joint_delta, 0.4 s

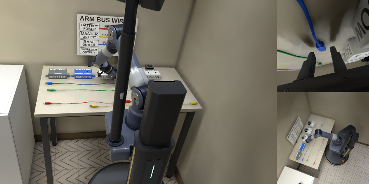R joints -21 60 77 -47 72 -42, 531 19 29, 0 -75 -66, 100 0 -1, 34. Torso joints 483. Base. Camera -845 340 911, 79 -26 -56, -22 -97 15

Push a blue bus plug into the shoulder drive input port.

R503515499494488509496
